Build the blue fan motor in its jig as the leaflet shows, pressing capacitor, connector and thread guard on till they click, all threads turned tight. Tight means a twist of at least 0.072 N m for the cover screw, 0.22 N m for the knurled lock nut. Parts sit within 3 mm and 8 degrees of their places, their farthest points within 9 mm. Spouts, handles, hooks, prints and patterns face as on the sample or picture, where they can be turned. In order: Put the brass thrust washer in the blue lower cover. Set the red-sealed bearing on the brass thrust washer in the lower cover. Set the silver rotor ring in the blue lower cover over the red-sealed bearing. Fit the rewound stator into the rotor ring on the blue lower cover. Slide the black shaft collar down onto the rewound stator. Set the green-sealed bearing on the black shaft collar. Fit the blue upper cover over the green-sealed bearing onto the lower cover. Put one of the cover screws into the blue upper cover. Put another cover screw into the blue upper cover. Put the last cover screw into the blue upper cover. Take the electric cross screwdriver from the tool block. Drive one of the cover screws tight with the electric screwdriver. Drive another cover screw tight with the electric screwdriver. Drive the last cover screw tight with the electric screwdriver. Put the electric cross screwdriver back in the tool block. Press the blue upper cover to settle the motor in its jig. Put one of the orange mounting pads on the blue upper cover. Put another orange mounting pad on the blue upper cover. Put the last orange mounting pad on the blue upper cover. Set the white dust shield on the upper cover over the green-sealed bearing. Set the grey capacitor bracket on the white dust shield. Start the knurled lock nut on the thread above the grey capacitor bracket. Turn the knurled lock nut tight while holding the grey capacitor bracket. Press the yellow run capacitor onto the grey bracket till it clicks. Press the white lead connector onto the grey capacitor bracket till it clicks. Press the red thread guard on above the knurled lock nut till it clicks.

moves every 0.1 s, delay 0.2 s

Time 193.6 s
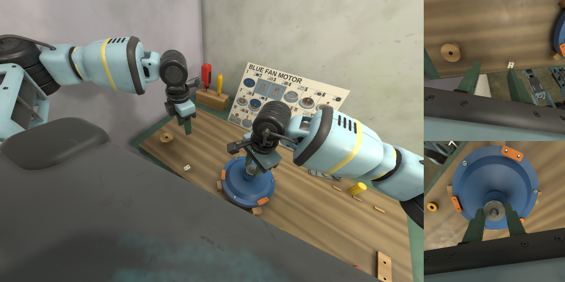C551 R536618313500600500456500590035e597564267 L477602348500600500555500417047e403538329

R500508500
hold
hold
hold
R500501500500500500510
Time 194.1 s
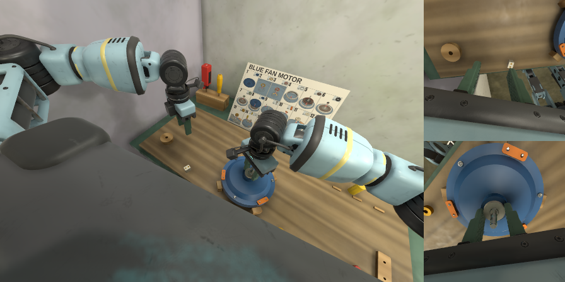C551 R536622313500600500456500590035e596566267 L477602349500600500555500417047e403538329

R500501500500500500508
hold
hold
R500495500
R500484500
R502471501500501500506
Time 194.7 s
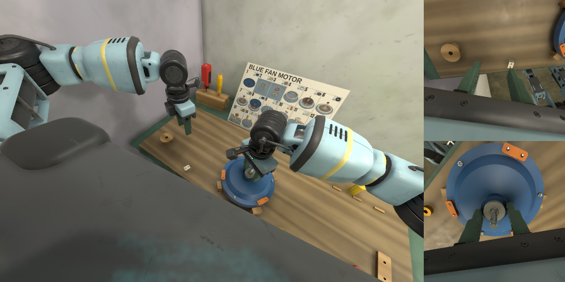C551 R536621313500600500456500590043e596566267 L477602348500600500555500417047e403538329

R504460501
R515464501500504500500
R533480504500508500500
R547495506499511500500
R551503507499512500500
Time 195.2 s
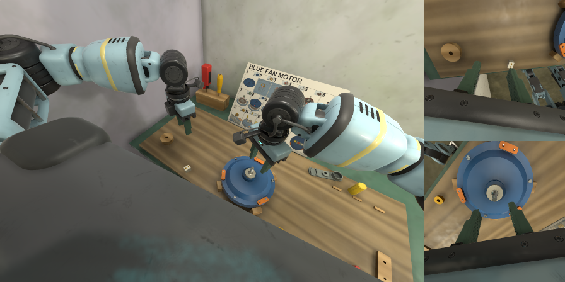C551 R544605314500600500463500593049e602558265 L477602349500600500555500417047e403538329

R550507507500512500500
R549509506500512500500
R549511506500512500500
R548513506500511499500
R548514506500511499500
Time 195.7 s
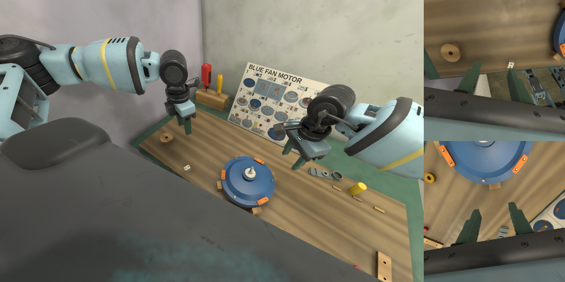C551 R568608317499600500483500598049e612558257 L477602348500600500555500417047e403538329

R548515507500512500500
R548517506500512500500
R546518506500512500500
R544520506500512500500
R544523506501512499500
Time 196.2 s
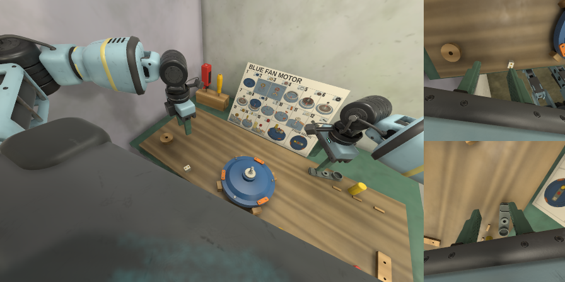C551 R598617320499600499507501600049e619562247 L477602348500600500555500417047e402538329

R539526505501511499500
R531527504500510500500
R519525502500507500500
R508520501
R501513500500501499500
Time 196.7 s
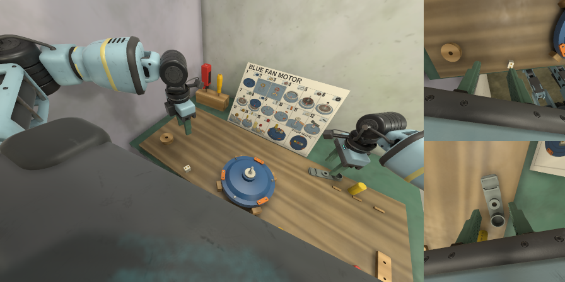C551 R616630322499600499525501597049e619566246 L477602348500600500555500417047e402538329

R499505501
hold
hold
hold
R499502497
R498504496
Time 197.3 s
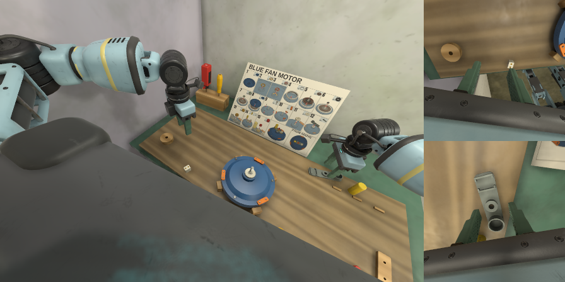C551 R617635322500600500527500596049e618568247 L477602348500600500555500417047e403538329

R499509497
R500514499
R500515500
R500512500
R499507500
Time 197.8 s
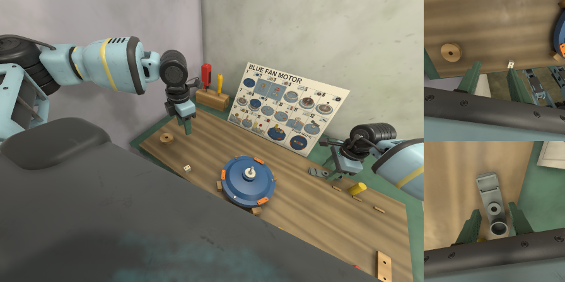C551 R616639321500600500527500596049e617571246 L477602348500600500555500417047e403538329

hold
hold
R500501500500500501480
hold
hold
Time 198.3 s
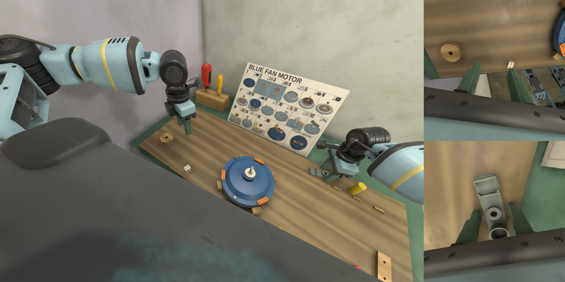C551 R616641321500600500527500596049e617572247 L477602349500600500555500417047e403538330

hold
hold
hold
R498493499499497500500
R496485498499493500500
R493481499500487500500
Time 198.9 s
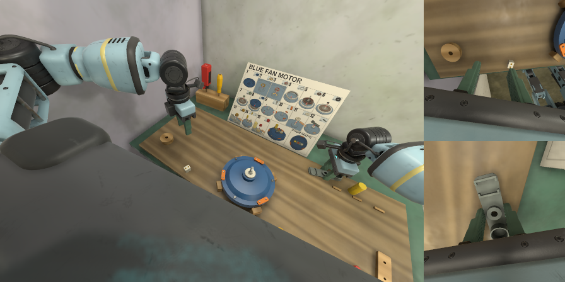C551 R616641321500600500525500597033e617571246 L477602348500600500555500417047e402538329

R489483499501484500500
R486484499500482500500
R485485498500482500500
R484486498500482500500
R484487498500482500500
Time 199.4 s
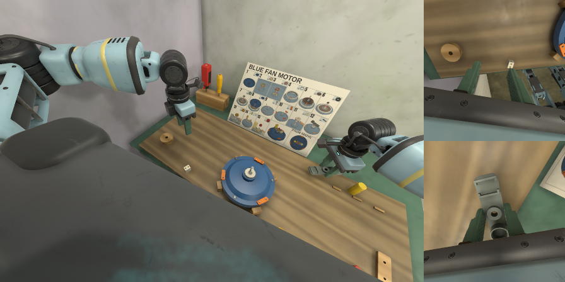C551 R611632321500600500499500600033e619568246 L477602348500600500555500417047e402538329

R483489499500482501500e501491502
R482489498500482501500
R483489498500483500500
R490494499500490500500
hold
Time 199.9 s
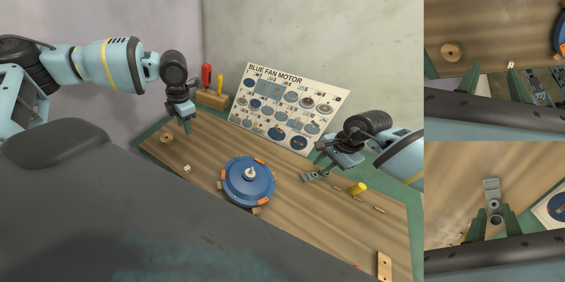C551 R601625319500600500465500594029e620564246 L477602348500600500555500417047e403538329

hold
R504507501500503500520
R508514502500507500500
R510518503500510500500
R510518503500511500500
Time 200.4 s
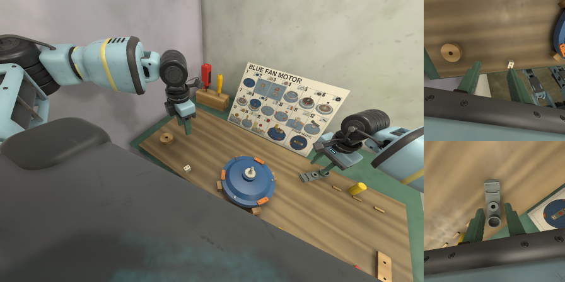C551 R601627320500600500464500593048e619564246 L477602348500600500555500417047e403538329

R509516502500509500500
R506512502500507500500
R503506501
R501502500
hold
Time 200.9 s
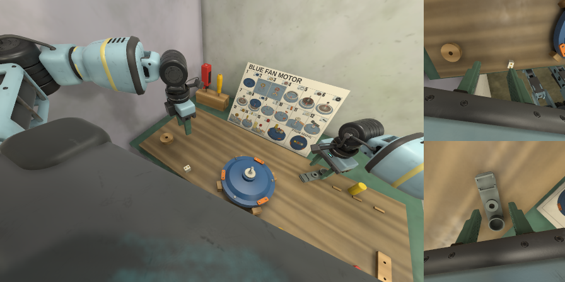C551 R605635321500600500478500598049e618568247 L477602348500600500555500417047e402538329

hold
R500501498
R499503496
R500509496
R500514499
R500515500500499500500
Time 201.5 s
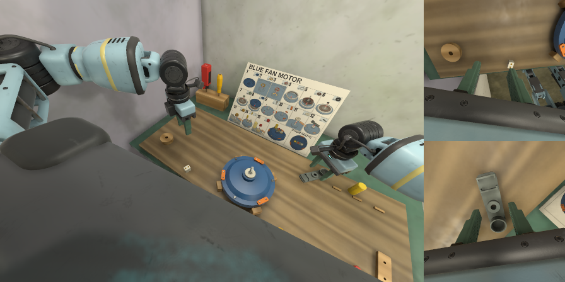C551 R605636320500600500478500598049e618569246 L477602348500600500555500417047e403538329

R500512500
R500507500
hold
hold
R500500500500500500480
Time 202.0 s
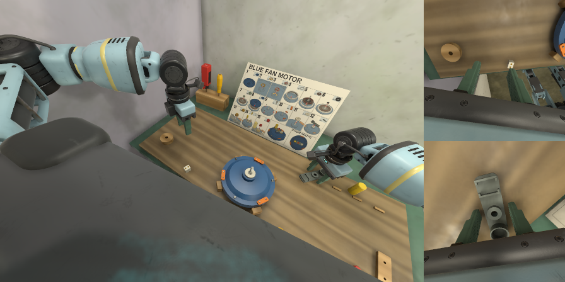C551 R605642320500600500477500597049e617571246 L477602348500600500555500417047e403538329

hold
hold
hold
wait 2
R498492500500497500500
R496483500500492500500
